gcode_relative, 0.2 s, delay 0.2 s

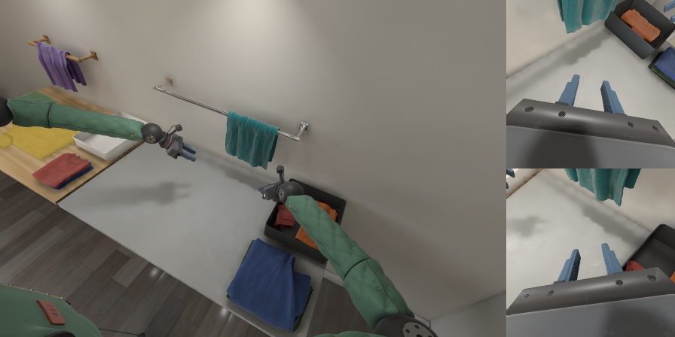R 854 -227 237, 45 61 -66, 80 -60 0, 41. L 854 153 240, 45 -61 -65, -80 -60 0, 41. Base. Camera 202 -422 1011, 66 26 -70, 45 -89 9

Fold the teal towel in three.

T1 G91 G1 X23.6 Y-2.9 Z-0.4 A1.7 B-1.2 C1.6 S34.2
T2 G91 G1 X24.6 Y-1.7 Z0.7 A-1.6 B-1.1 C-1.7 S33.9
